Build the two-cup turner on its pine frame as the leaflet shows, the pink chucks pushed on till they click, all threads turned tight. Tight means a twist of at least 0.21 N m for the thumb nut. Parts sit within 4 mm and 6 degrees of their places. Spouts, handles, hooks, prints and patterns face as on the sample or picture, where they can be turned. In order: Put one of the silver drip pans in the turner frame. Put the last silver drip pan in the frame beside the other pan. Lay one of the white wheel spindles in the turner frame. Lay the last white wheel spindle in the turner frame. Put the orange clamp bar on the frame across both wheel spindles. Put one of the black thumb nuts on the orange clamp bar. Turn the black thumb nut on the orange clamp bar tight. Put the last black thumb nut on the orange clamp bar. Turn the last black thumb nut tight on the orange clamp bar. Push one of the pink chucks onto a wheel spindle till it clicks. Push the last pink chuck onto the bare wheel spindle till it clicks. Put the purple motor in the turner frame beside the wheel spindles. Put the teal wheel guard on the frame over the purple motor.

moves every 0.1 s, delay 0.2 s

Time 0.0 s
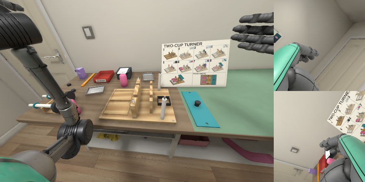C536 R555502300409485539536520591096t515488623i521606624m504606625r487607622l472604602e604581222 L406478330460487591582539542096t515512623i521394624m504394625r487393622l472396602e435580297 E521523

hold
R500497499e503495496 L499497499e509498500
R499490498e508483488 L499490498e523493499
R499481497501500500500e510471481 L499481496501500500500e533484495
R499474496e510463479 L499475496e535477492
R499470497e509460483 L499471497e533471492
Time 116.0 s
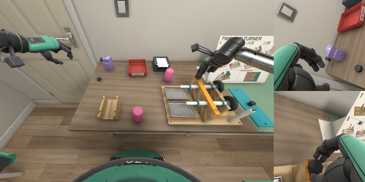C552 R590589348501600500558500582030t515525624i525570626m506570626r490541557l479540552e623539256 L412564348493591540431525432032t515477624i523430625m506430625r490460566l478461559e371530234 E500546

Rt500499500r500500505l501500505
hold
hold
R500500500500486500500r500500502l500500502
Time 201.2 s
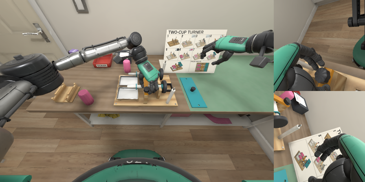C552 R589564349507591540431475568041t515519624i524575626m506575626r490540566l478539560e628531235 L512591324500600499429501570038t515479624i524427626m506426625r490460565l478460558e428544299 E500546

L499500500500469500500l500501501
L498499499500455501500
L499499499500448500500e461489486
L500499499500449500500l501500500
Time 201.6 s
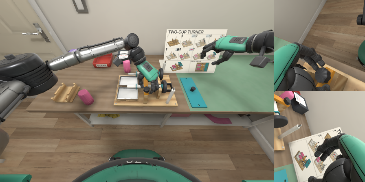C552 R589564349507591540431475568041t515519624i524575626m506575626r490540566l478539560e628531235 L512591324500600499415501553038t515479624i524427626m506426625r490460565l478460559e422543297 E500546

L500499499500452500500
L501500499500453500500
L501499499500453499500e493493497
L500499499500452499500
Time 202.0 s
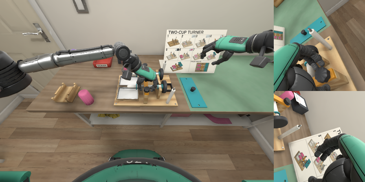C552 R589564349507591540431475568041t515519624i524575626m506575626r490540566l478539560e628532235 L512591324499600499401499485038t515479624i524427626m506426625r490460565l479461559e410538293 E500546

L500499500500449500500
L501500500500446501500
L502500500500444501500e536503516
L501499501500442501500
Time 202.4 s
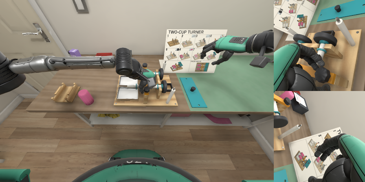C552 R589564349507591540431475568041t515519624i524575626m506575626r490540566l478539560e628531235 L512591324500600498432499426038t515479624i524427626m506426625r490460565l479461559e410536293 E500546

L501499501500441501500e552505515
L500500500500443501500t500498501i500504500m500504500e553499512
L500500499500452501500t500496501i500506500m500505500e547485509
L500500499500463502500m500505500e537478505
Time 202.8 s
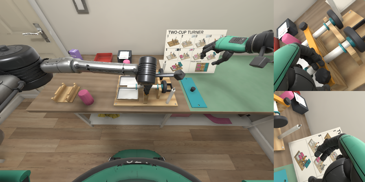C552 R589564349507591540431475568041t515519624i524575626m506575626r490540566l478539560e628532235 L512591324501600499506498400038t515479624i524427626m506426625r490460565l479461559e427538299 E500546

L500500500499479502500t500495500i499506500m500505500
L500498500499495501500t500494500i499506500m500505500
L499500499499514500500t500494500i500501500m500501500e489494499
L499500499500529500500t500498499i500503499m500502499
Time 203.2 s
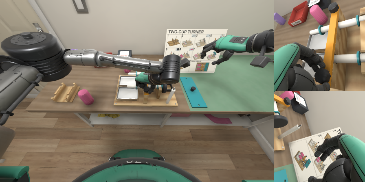C552 R589564349507591541431475568041t515519624i524575626m506575626r490540566l478539560e628531234 L512590324501600500556499417029t515475625i524432626m506431626r490460565l479461559e441532301 E500546

L499500499500543500500t500493498i499506498m500504498r500499499
L499500499500553500500t500487496i499509497m500508497r500500497l500500497
L499500499500558499500t500484495i498510497m500508497
L499500500500558499500r500500497
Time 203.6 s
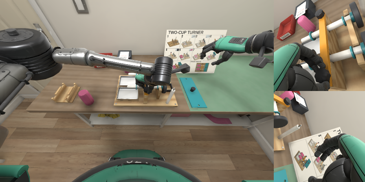C552 R589564349507591540431475568041t515519624i524575626m506575626r490540566l478539560e628532235 L512591324500600499523499403025t516473625i524433626m506433625r490460565l479461559e433530300 E500546

L499499499500556499500t499485496r500500497l501499498
L499499499500554499500i499509498l501499498e469498486
L499500500500550499500r500500497l501499498
L499499500500546499500m500508497r500499497l500500498
